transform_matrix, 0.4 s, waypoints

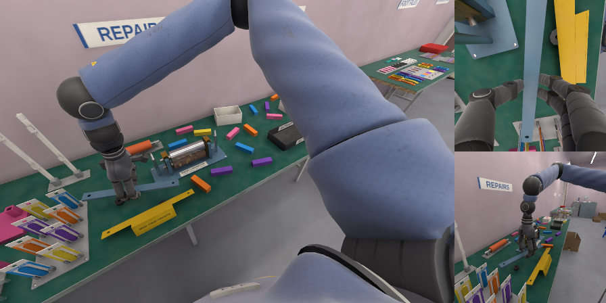R 577 163 837, 1 8 -100, -99 13 0, 22, tips 0 -22 176, 15 22 178, -15 22 178. Base. Camera 133 -31 1371, 66 -26 -71, -36 -93 0
matrix: -0.127 -0.992 0.010 0.577 -0.988 0.128 0.084 0.163 -0.085 0.001 -0.996 0.837; gripper: 0.022; thumb: 0.000 -0.022 0.176; index: 0.015 0.022 0.178; middle: -0.015 0.022 0.178
base: 0.000 0.000 0.000

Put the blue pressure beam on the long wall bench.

matrix: -0.125 -0.992 0.011 0.576 -0.988 0.125 0.090 0.162 -0.090 0.000 -0.996 0.799; gripper: 0.007; thumb: 0.000 0.003 0.164; index: 0.015 0.002 0.170; middle: -0.015 0.002 0.170
